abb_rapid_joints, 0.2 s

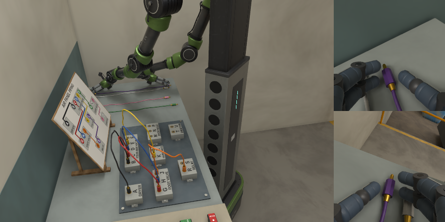R joints -28 15 60 -45 -97 -149, 406 -173 23, -59 -61 -53, -80 46 38, 23, tips 0 -20 145, 12 20 147, -12 19 147. L joints -11 28 39 2 -18 92, 762 173 22, 68 51 -53, 35 -86 -38, 23, tips 0 21 146, 12 -19 147, -12 -20 147. Torso joints 724. Base. Camera -583 1084 822, 52 -66 -54, -80 -59 -6
T_ROB_R: MoveAbsJ [-28.4,15.0,59.9,-44.9,-97.5,-149.2], vmax, fine, tool0;
T_ROB_R: g_MoveTo 22.8;
T_ROB_R: Set_thumb [0.0,-20.5,145.1];
T_ROB_R: Set_index [11.5,19.6,146.5];
T_ROB_R: Set_middle [-11.5,19.2,146.6];
T_ROB_L: MoveAbsJ [-11.4,28.2,39.5,1.6,-17.9,91.8], vmax, fine, tool0;
T_ROB_L: g_MoveTo 22.9;
T_ROB_L: Set_thumb [0.0,20.5,145.6];
T_ROB_L: Set_index [11.5,-19.5,146.6];
T_ROB_L: Set_middle [-11.5,-19.5,147.0];
Set_torso [723.7];
Set_base [0.0,0.0,0.0];

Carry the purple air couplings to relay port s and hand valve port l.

T_ROB_R: MoveAbsJ [-28.4,15.6,57.7,-44.7,-96.1,-148.0], vmax, fine, tool0;
T_ROB_R: Set_thumb [0.0,-20.7,145.1];
T_ROB_R: Set_index [11.5,19.5,146.6];
T_ROB_R: Set_middle [-11.5,18.8,146.8];
T_ROB_L: MoveAbsJ [-11.3,29.8,35.1,2.3,-15.2,91.1], vmax, fine, tool0;
T_ROB_L: g_MoveTo 23.3;
T_ROB_L: Set_thumb [0.0,21.0,145.8];
T_ROB_L: Set_index [11.5,-20.3,147.0];
T_ROB_L: Set_middle [-11.5,-20.1,146.9];
Set_base [-0.1,0.0,0.0];
